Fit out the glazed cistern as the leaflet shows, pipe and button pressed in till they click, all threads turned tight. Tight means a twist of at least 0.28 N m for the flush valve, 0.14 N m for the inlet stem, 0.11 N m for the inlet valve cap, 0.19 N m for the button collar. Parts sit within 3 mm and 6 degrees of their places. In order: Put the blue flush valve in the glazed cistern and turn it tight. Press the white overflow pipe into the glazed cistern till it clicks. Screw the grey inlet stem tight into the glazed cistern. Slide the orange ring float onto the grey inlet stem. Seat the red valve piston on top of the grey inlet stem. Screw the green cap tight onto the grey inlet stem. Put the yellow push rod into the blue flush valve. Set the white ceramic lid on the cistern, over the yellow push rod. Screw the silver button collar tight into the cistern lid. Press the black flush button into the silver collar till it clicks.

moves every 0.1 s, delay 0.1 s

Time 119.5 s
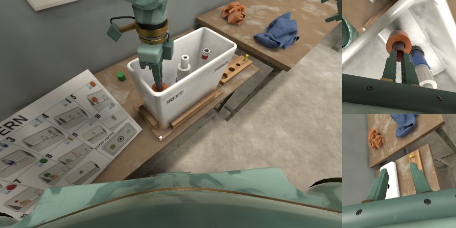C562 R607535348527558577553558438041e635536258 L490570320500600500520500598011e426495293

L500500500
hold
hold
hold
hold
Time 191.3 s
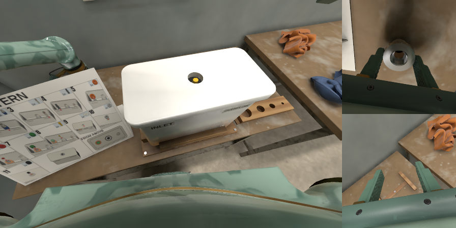C562 R603535369525557578595499470060e630530271 L407615344500600501459499591055e385530281

L500500499500500500490
L500500499500500500490
hold
hold
L500500500
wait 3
L500494500500497500500
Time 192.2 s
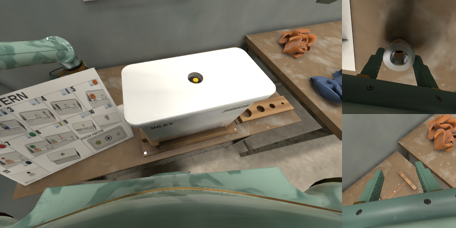C562 R603535369525557578595499470060e629530271 L407615344500600500459500591055e385530281

L500486500500493500500
L501476499500489500500
L502467498500485500500
L503457498500484500500
L506449497500484499500
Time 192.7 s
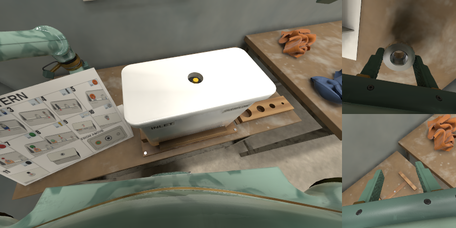C562 R603535369525557578595499470060e630530271 L407606344500600501445499583055e384525280

L510447496499484499500
L514446495499484500500
L518447493499484500500
L522448492500484500500
L527451490500483500500e508478498
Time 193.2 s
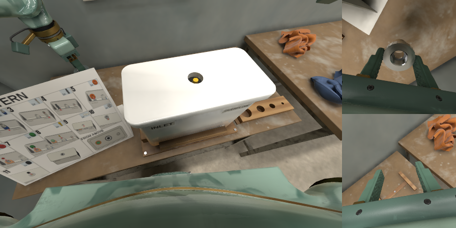C562 R603535369525557578595499470060e630530271 L413578342500600500423500563055e384510276

L532454489499484500500
L536459487499484500500
L539462486500484500500
L543467485500484499500e518478502
L545472484499484499500e520480503
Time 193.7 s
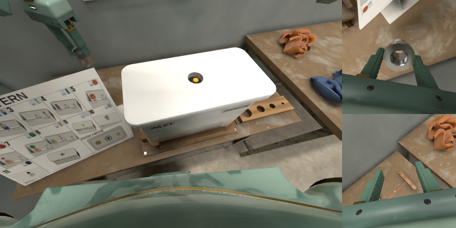C562 R603535369525557578595499470060e629530271 L430555336499600501407499537055e391496275

L548477483499484499500e523481505
L549479483500484500500e524483505
L550483483500484500500e525486507
L551487482500484499500e528487508
L552489482500484499500e529488508
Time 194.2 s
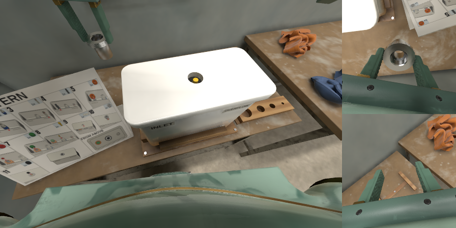C562 R603535369525557578595499470060e629530271 L456542327499600500400499507055e403486277

L552490482500484499500e532490509
L552491482500484499500e532494510
L552492482500483499500e534497511
L552493482500484500500e536501513
L553495482500484499500e537505514
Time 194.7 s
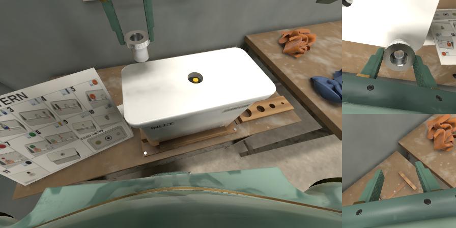C562 R603535369525557578595499470060e629530271 L484537317499600500403499477055e421482282

L552498482500484499500e538506512
L549501483500483499500e539505508
L541505486500483499500e534502503
L533509488500484499500e528500500
L519511493501488499500
